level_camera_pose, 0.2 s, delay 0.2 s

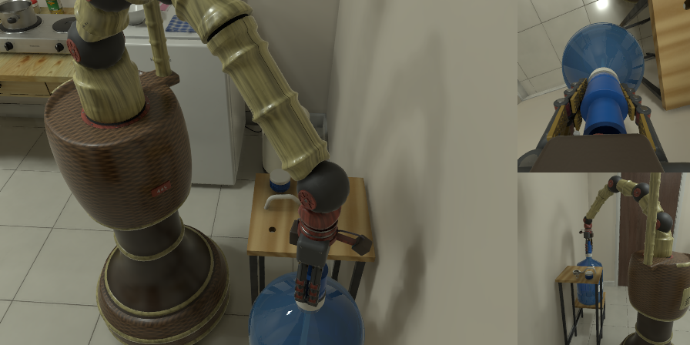R 97 747 465, 1 100 1, 35 -1 94, 56. Base. Camera 853, -1 69 73, 100 1 0
R524687366501600501535499594056 B500500500

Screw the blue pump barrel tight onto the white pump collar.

R524687366501600501552499585067
